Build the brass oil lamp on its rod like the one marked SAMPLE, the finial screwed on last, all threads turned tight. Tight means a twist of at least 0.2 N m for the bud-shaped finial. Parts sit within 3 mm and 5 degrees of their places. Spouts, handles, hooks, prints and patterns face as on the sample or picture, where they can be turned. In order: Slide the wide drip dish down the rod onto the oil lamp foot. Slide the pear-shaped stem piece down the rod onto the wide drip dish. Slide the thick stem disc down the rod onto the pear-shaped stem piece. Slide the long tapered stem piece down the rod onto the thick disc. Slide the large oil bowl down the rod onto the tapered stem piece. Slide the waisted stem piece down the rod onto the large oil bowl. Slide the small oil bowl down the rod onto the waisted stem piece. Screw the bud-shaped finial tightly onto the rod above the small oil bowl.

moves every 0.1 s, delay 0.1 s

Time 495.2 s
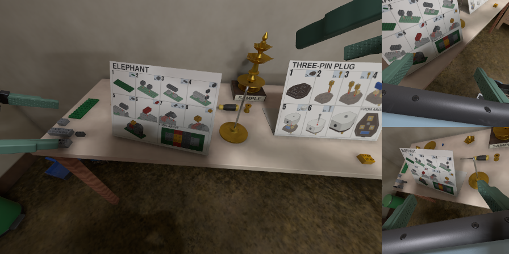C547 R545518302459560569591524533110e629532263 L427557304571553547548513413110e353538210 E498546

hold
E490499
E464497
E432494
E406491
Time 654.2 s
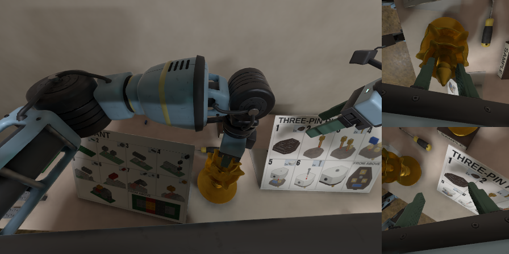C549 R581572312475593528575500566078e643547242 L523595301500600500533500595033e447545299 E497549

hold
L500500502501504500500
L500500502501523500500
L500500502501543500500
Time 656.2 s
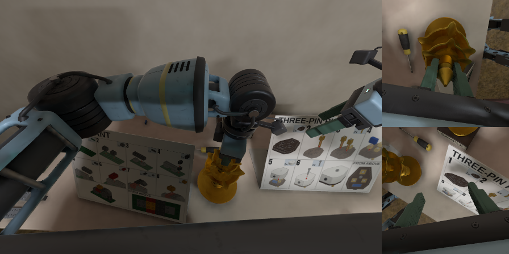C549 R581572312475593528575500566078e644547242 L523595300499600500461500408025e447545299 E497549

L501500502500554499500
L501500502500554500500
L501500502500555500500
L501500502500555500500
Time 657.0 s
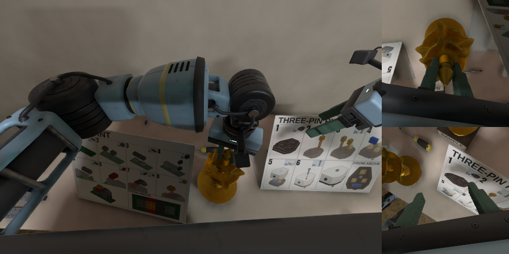C549 R581572312475593528575500566078e644547242 L523595300500600500410500544025e447546299 E497549

L501500502500521499500
L501500502500515499500
L500500501501509500500
L500500501501505500500
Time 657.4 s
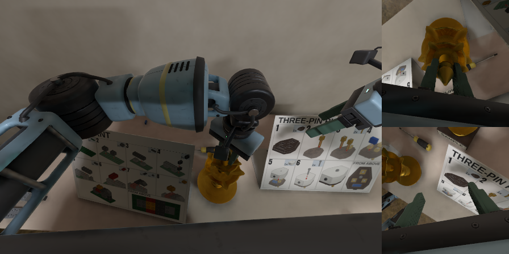C549 R581572312475593528575500566078e643547242 L523595300500600500431500573025e447546299 E497549

L499500501500503500500
hold
hold
L499500500500509500500
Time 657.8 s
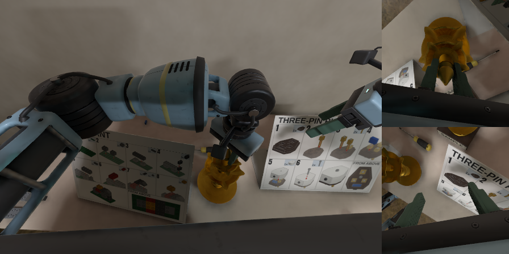C549 R581572312475593528575500566078e643547242 L523595301500600500434500576025e447546299 E497549

L499500500500517500500
L499500501500516500500
L499500501500510500500
L499500501500507500500
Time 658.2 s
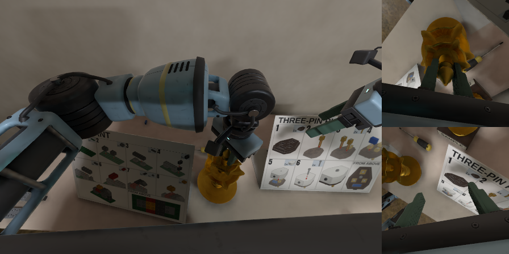C549 R581572312475593528575500566078e643547242 L523595300500600500448500586025e447546299 E497549

L499500501500505500500
hold
hold
L499500501500501500521
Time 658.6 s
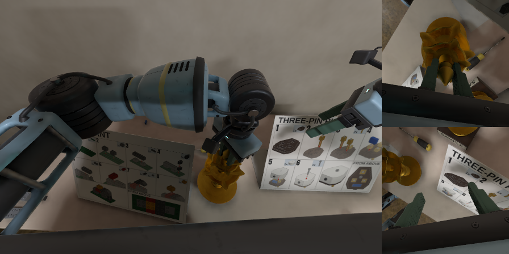C549 R581572312475593528575500566078e643547242 L523595300500600500454500589025e447546299 E497549

hold
hold
hold
L501498500
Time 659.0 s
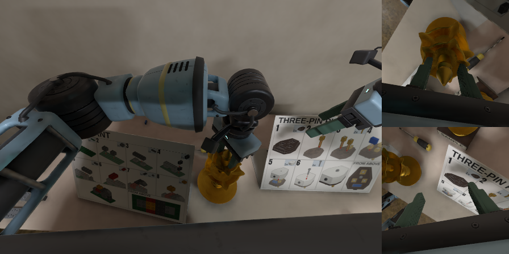C549 R581572312475593528575500566078e643547242 L523595301500600500454500589045e447546299 E497549

L501490500
L500480500
L498468499
L495461498500500500511
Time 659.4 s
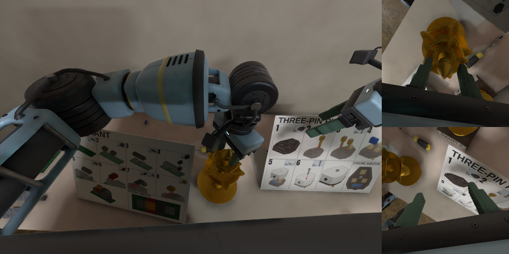C549 R581572312475593528575500566078e643547242 L523591301500600500454500589046e447543299 E497549

L486460496
L474465493500500501523e477477499
L462478493e465482499
L455492494500500500509
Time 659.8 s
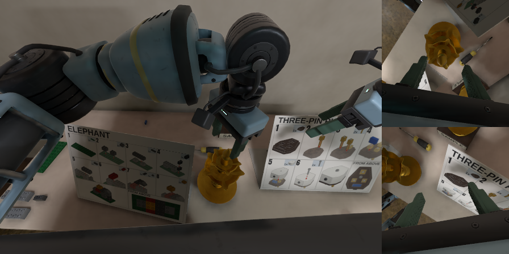C549 R581572312475593528575500566078e643547242 L517574299500600500454500589070e441534299 E497549

L453501495
L456505495
L466506496
L477504497
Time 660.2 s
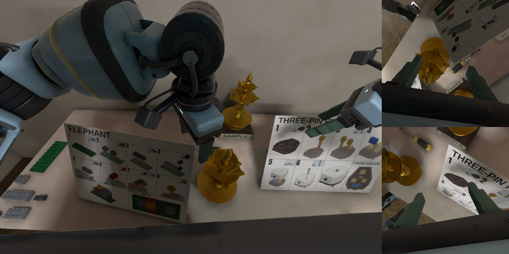C549 R581572312475593528575500566078e644547242 L498573296501600501454500589079e422534298 E497549

L489502499
L497501500
hold
hold
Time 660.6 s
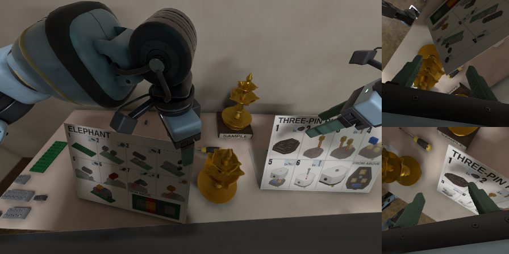C549 R581572312475593528575500566078e643547242 L491574295500600500454500589079e416536297 E497549

hold
hold
hold
hold
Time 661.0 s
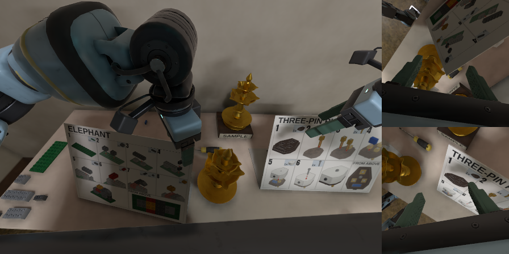C549 R581572312475593528575500566078e643547242 L491574295500600500454500589079e416536297 E497549

hold
hold
hold
hold
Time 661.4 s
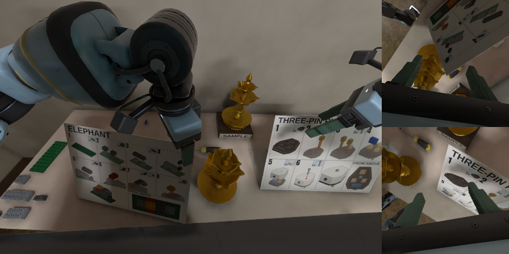C549 R581572312475593528575500566078e643547242 L491574295500600500454500589079e416536297 E497549

done
